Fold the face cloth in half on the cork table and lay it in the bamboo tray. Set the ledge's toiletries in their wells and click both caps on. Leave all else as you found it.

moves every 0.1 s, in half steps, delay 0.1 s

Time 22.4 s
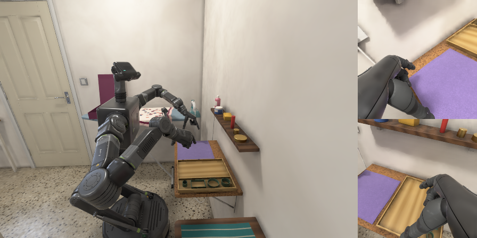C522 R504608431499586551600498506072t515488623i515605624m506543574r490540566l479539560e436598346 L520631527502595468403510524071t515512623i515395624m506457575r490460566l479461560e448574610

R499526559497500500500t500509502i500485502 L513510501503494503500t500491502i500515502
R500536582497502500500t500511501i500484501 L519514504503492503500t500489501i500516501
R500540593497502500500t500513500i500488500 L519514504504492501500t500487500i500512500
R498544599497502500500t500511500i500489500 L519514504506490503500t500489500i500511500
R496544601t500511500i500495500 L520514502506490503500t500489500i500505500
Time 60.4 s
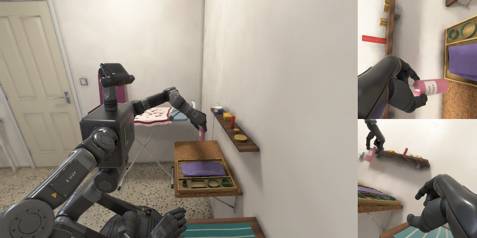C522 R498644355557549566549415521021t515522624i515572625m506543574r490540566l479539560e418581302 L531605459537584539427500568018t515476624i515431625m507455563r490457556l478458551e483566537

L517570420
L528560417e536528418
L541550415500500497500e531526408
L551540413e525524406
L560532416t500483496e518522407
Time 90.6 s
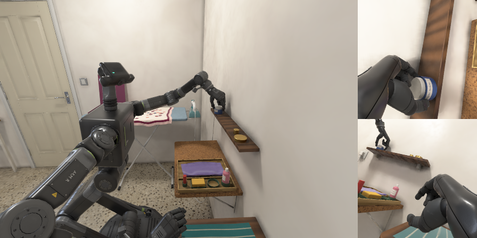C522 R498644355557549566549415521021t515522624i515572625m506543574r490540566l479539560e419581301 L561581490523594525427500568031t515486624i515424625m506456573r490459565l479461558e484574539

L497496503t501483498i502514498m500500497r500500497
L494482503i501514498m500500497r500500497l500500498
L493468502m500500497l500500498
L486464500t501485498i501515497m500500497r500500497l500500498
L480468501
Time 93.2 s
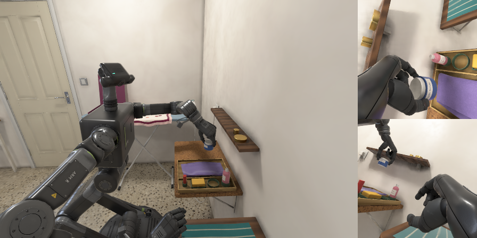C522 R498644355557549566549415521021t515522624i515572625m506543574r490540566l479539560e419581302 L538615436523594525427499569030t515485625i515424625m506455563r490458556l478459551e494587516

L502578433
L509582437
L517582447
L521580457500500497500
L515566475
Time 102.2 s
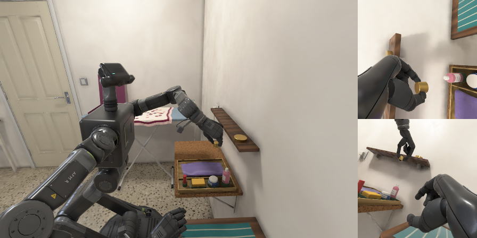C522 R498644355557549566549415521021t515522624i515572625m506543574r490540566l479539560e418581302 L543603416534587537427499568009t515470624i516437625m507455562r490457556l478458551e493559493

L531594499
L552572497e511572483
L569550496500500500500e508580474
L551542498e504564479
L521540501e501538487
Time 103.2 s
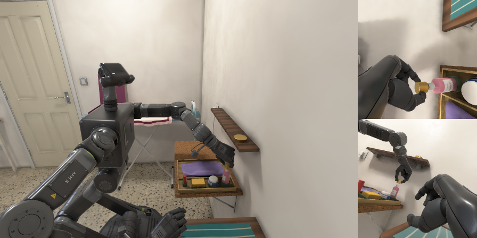C522 R498644355557549566549415521021t515522624i515572625m506543574r490540566l479539560e418581302 L557630415533587537427499568009t515470624i516437625m507455562r490457556l478458551e497581488

L500512500500500503500
L500526500
L497528500
L499522501e498524496
L500518503e499528499
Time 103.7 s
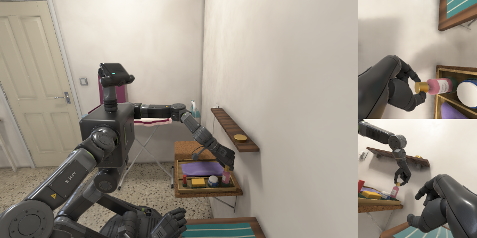C522 R498644355557549566549415521021t515522624i515572625m506543574r490540566l479539560e418581302 L558635414532587537427497568009t515471624i516437625m507455562r490457556l478458551e497584487

L499520504e499526499
L499518504t505482495e499518499
L500512503
L500498503
L500490503
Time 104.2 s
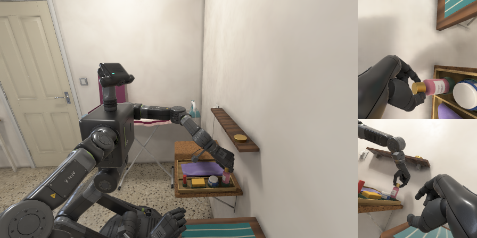C522 R498644355557549566549415521021t515522624i515572625m506543574r490540566l479539560e418581302 L557637414533587537427498568009t514471624i515437624m507455562r490457556l478458551e496588487

L502482504
L500478503
L497482503
hold
hold
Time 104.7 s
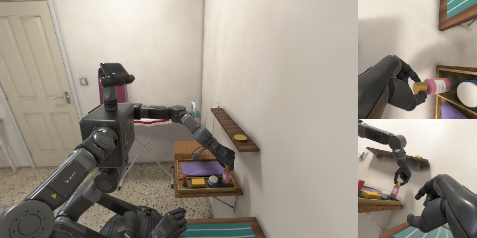C522 R498644355557549566549415521021t515522624i515572625m506543574r490540566l479539560e418581302 L558634414532587537427498568009t516471624i516437625m507455562r490457556l478458551e497587487

hold
L499510501
L499520501t501486496i502512497
L499516501t500495499i500504499
Lt500501500i500499500
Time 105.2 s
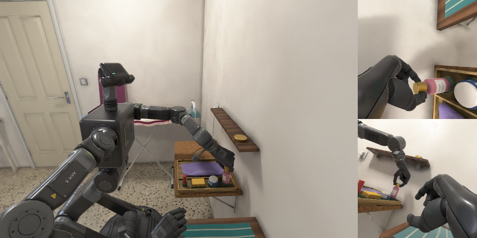C522 R498644355557549566549415521021t515522624i515572625m506543574r490540566l479539560e418581302 L558637414532587537427498568010t516471624i516436625m507455562r490457556l478458551e497588487

Lt501502500
Lt501502500i501499500
Lt500502500i500498500
Lt500503500i500497500
hold
Lt500503500m500501503r500501502l500501501
Li500498500m500501507r500500504l500501504
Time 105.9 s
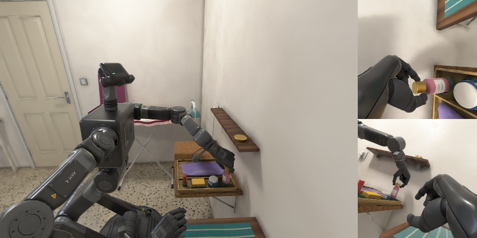C522 R498644355557549566549415521021t515522624i515572625m506543574r490540566l479539560e418581302 L558637414532587537427498568016t516475624i515432625m507455562r490457556l478458551e496589487

Lt499501500m500502507r500501504l500501503
Lm500501507r500503504l501501505
Li500499500m499500505r500503504l500500503
Lm499499504r500500504l500500503
Lr500499504l500500502
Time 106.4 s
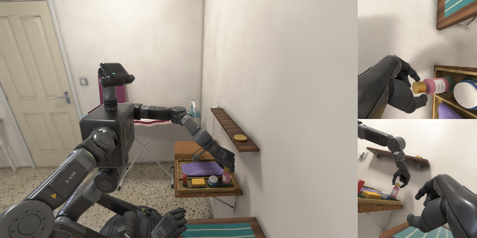C522 R498644355557549566549415521021t515522624i515572625m506543574r490540566l479539560e418581302 L558637414532587537427498568018t515477624i515430625m507457572r490460562l478460556e496589487

L497492500r500500502
L491466495r500500502
L481440488t500504500i500496500r500501501l501500501
L454430482500502500500t500510500i500491500
L433428478t500515500i500486500l500501501e498456496
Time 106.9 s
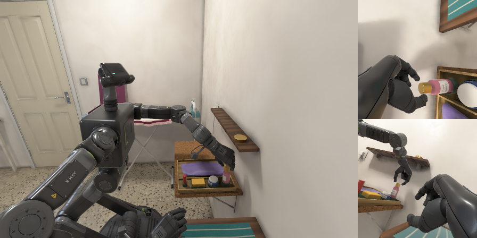C522 R498644355557549566549415521021t515522624i515572625m506543574r490540566l479539560e418581302 L556631413532587537427498568019t515477624i516429625m506456574r490459566l478460558e497585487

L439416481500504500500t500515500i500486500l500501501e497446494
L460402484500506500500e493430493
L473394488500508500500e490424490
L480390489499508499500e484414491
L481390488499508499500e477412489
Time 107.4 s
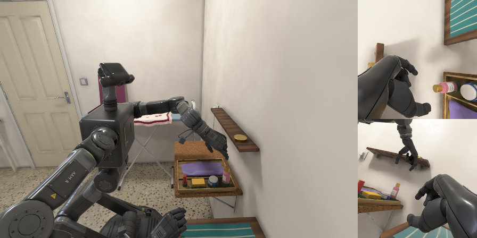C522 R498644355557549566549415521021t515522624i515572625m506543574r490540566l479539560e418581302 L543607408535587536431498572045t515494624i516412625m506456574r490460566l478461560e495570486

L483392489500508500500e471412484
L490390488500508500500e468422481
L504396484499510499500e467432474
L542426479499510499500e476466456
L576458475499508499500
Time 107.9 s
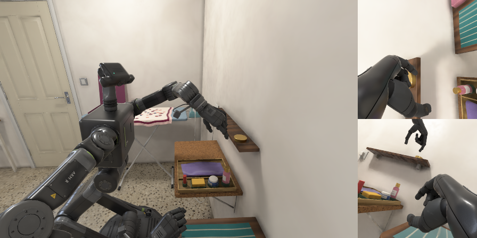C522 R498644355557549566549415521021t515522624i515572625m506543574r490540566l479539560e418581302 L541578403538587532437499577046t515495624i516412625m506456574r490460566l478461560e488548482

L583484479
L569498485499504499500
L538500495
hold
hold
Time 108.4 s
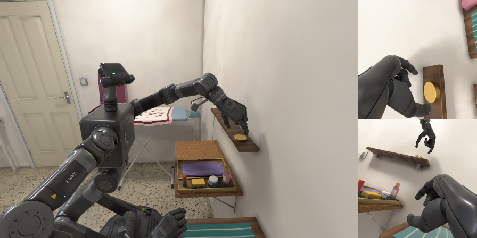C522 R498644355557549566549415521021t515522624i515572625m506543574r490540566l479539560e418581302 L558573398539587530440500580046t515495624i516412625m506456574r490460566l478461560e485551468

L497500503
hold
hold
hold
hold
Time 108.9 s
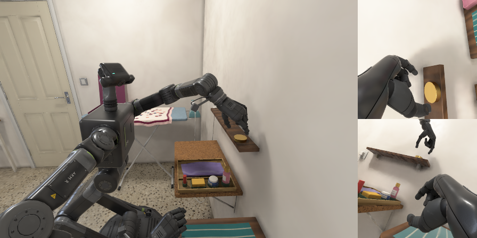C522 R498644355557549566549415521021t515522624i515572625m506543574r490540566l479539560e418581302 L558573398540587529440500580046t515495624i516412625m506456574r490460566l478461560e485551468

L497500503
hold
hold
hold
L507514510
L515532517503500500500
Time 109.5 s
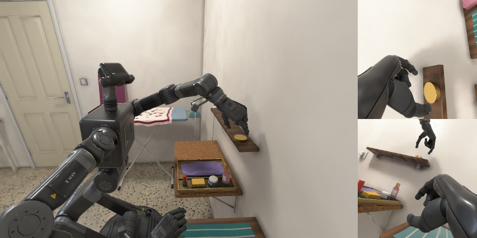C522 R498644355557549566549415521021t515522624i515572625m506543574r490540566l479539560e418581302 L558573398540587529440500580046t515495624i516412625m506456574r490460566l478461560e486551468

L519540521
L519538518
L515532514
L509524511
L504510507
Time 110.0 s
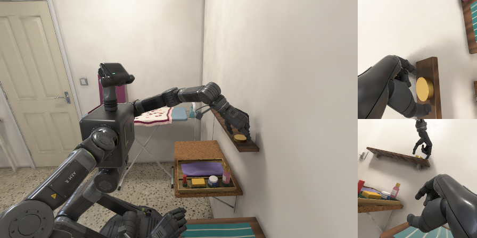C522 R498644355557549566549415521021t515522624i515572625m506543574r490540566l479539560e418581302 L563583401540586531440499580046t515495624i516412625m506456574r490460566l478461560e489556471

hold
L497500503
hold
Lt500493500i500507500
Lt500487500i500512500
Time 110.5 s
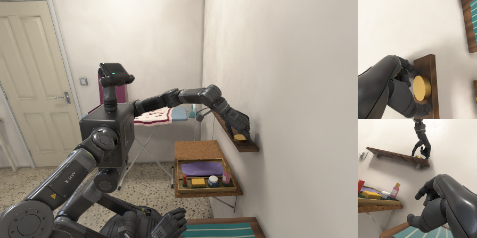C522 R498644355557549566549415521021t515522624i515572625m506543574r490540566l479539560e418581302 L564585402540586531440499580046t515495624i516412625m506456574r490460566l478461560e490557472

Lt500487500i500513500
Lt500489500i500512500
Lt500499500i500502500
Lt501492499i501509499m500500498r500499498l500500498
Lt501484498i501517497m501500497r500500497l501500497
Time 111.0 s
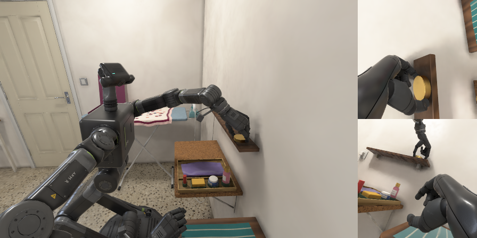C522 R498644355557549566549415521021t515522624i515572625m506543574r490540566l479539560e418581302 L564585402540586530440499580031t515486625i515422626m506456574r490460566l478461560e490557472

Lt501481497i502519496
L496488502t501479497i502521496m500500497r500500497l501499497
L493474502t501478496i502521496m500500497r500500497
L490466502m500500497l501499498
L483466503m500500497r500500497l500500498e490476496
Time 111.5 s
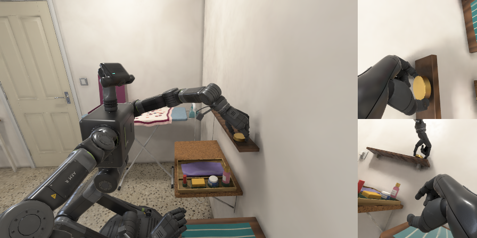C522 R498644355557549566549415521021t515522624i515572625m506543574r490540566l479539560e418581302 L563583402540586530440499580030t515485624i515423625m506456569r490460562l479460556e489556472

L483474503
L489486503m500500497r500499497l500500498
hold
Lt500479496m500500497r500499498l500499498
hold
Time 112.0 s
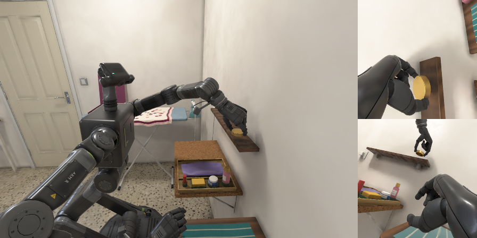C522 R498644355557549566549415521021t515522624i515572625m506543574r490540566l479539560e418581302 L561578402540586530440499580029t516484624i515423625m506456565r490459558l479460553e488553472

hold
Lm500499499r499499499l500499499
L497496503
hold
hold
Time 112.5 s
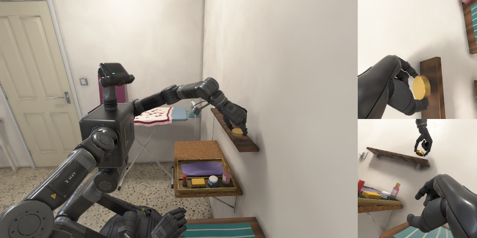C522 R498644355557549566549415521021t515522624i515572625m506543574r490540566l479539560e418581302 L561578402540586530440499580030t515484624i515423625m506455563r490458556l478458551e488552472

L499498504
hold
L493498504
L468504505
L437510509
L416524517
L412542521e506490558
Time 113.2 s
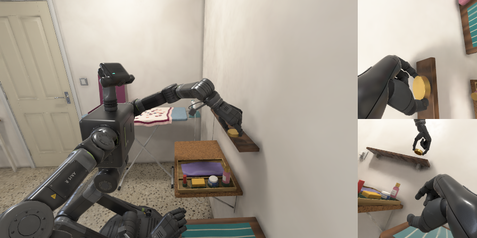C522 R498644355557549566549415521021t515522624i515572625m506543574r490540566l479539560e418581302 L554579403540586530440499580030t515484624i515423625m506455563r490458556l478458551e489551478

L434568521
L460590520
L478606521
L488608522e516542518
Re500500500 L489606523499500501500e515542517
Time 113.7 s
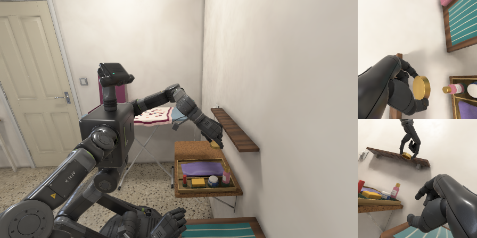C522 R498644355557549566549415521021t515522624i515572625m506543574r490540566l479539560e418581302 L539599408541586530440500580030t515484624i515423625m506455563r490458556l478458551e492556491

L489604523e515550514
L492602520499500501500e513552509
L499606518e511556505
L510604515499500501500e510560504
L519594512497500503500e507558501
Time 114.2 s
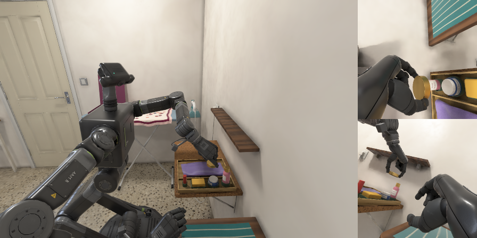C522 R498644355557549566549415521021t515522624i515572625m506543574r490540566l479539560e419581302 L537628413540587530440500580030t515484624i515423625m506455563r490458556l478458551e496569495

L514576508e504548496
L506554505
L499526501499500499500
hold
L499498501
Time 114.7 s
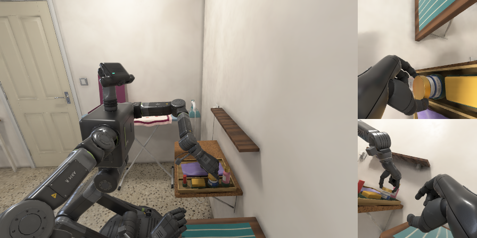C522 R498644355557549566549415521021t515522624i515572625m506543574r490540566l479539560e419581302 L540646414539588529440500580030t515484624i515423625m506455563r490458556l478458551e497580495

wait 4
L501496501
hold
hold
hold
L497512500501500499500
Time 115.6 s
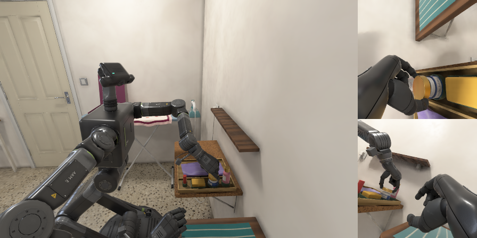C522 R498644355557549566549415521021t515522624i515572625m506543574r490540566l479539560e419581302 L541646414539588529440500580030t515484624i515423625m506455563r490458556l478458551e497580495

L496524502
L496526502
L499518501
L497516500
L497520503
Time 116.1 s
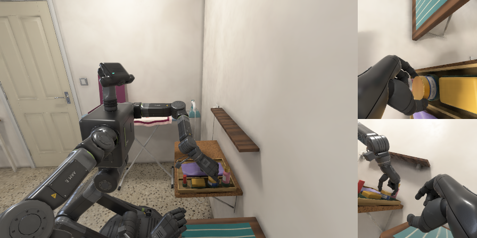C522 R498644355557549566549415521021t515522624i515572625m506543574r490540566l479539560e419581302 L540650414540587530440500580030t513484624i514423625m506455563r490458556l478458551e497583494

hold
hold
L500506503
L500496503
L500488503
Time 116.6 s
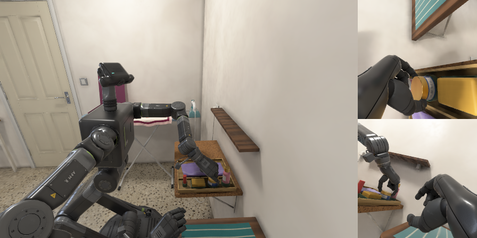C522 R498644355557549566549415521021t515522624i515572625m506543574r490540566l479539560e419581302 L540651414540587529440501580030t511484624i514423625m506455563r490458556l478458551e497584494

L499482501e500484497
L497484503
hold
hold
hold
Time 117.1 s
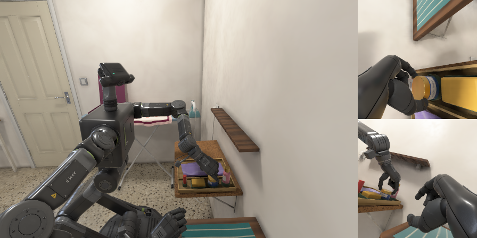C522 R498644355557549566549415521021t515522624i515572625m506543574r490540566l479539560e419581302 L540649414539587530440500580030t514484624i515423625m506455563r490458556l478458551e497582494

L500504503
L499512501t502484498i502516497r500499499
Lt501495500i501506500r500499500
Lt500501500i500499500r500501500
Lt500501500i500499500r500501500
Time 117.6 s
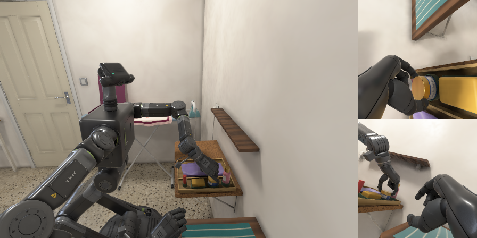C522 R498644355557549566549415521021t515522624i515572625m506543574r490540566l479539560e419581302 L540650414539587530440500580030t514485624i515423625m506455563r490457556l478458551e497583494

L499500501t500502500i500498500
Lt500502500i500498500
Lt501505500i500495500m500500502r500500502l500501501
Li500495500m500501506r500501504
Lm500502507r500499505l501502505
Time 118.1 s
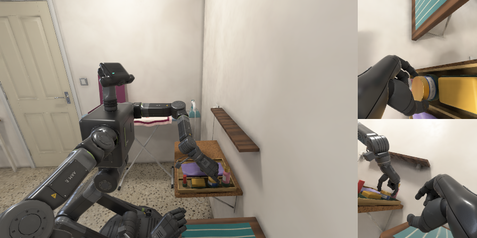C522 R498644355557549566549415521021t515522624i515572625m506543574r490540566l479539560e419581302 L540651414539587530440500580036t514488624i514419626m506455563r490459556l478459551e497583494

Lm500501507r500501506l501501504
Lm500500506l501502504
Lr500502503l500501504
Lr500500502l500500504
Lm500500501r500500502
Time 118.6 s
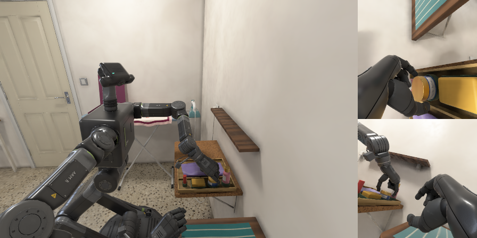C522 R498644355557549566549415521021t515522624i515572625m506543574r490540566l479539560e419581302 L540651414539587530440500580040t515492624i514415626m506457573r490460564l479461557e497583494

hold
L499494501r500500501
L493472499
L487450502
L481438526e498456526
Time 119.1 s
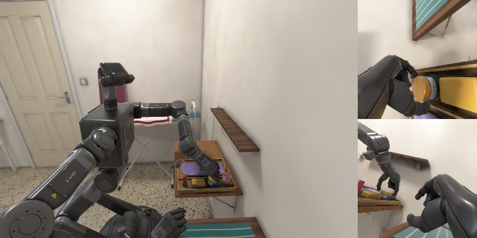C522 R498644355557549566549415521021t515522624i515572625m506543574r490540566l479539560e419581302 L540648414539587530440500580040t515492624i514415626m506457574r490460566l478461560e497582494

L476436555
L474440572
L474444577
L476446579e480458574
L477448574
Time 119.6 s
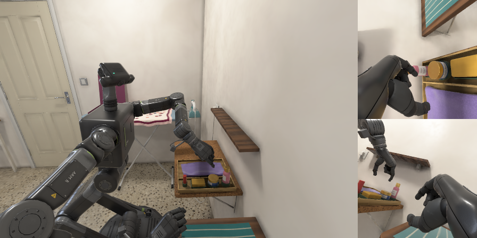C522 R498644355557549566549415521021t515522624i515572625m506543574r490540566l479539560e419581302 L534633427540587529440500580040t515492624i514415626m506457574r490460566l478461560e495571510

L479458563
L483470547
L491482527
hold
hold
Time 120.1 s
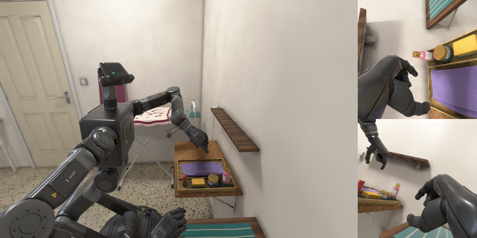C522 R498644355557549566549415521021t515522624i515572625m506543574r490540566l479539560e419581302 L529623441539587529440500580040t515492624i514415626m506457574r490460566l478461560e489564524

L501498501
hold
hold
hold
hold
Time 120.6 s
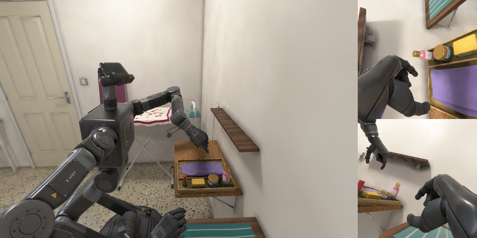C522 R498644355557549566549415521021t515522624i515572625m506543574r490540566l479539560e419581302 L529623441539587529440500580040t515492624i514415626m506457574r490460566l478461560e489564524

hold
hold
hold
hold
hold
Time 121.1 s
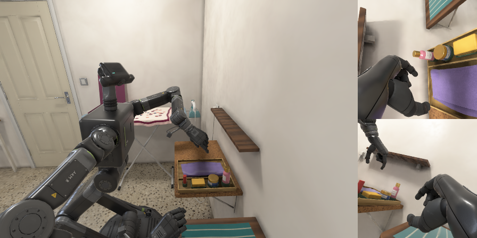C522 R498644355557549566549415521021t515522624i515572625m506543574r490540566l479539560e419581302 L529623441539587530440500580040t515492624i514415626m506457574r490460566l478461560e489564524

done
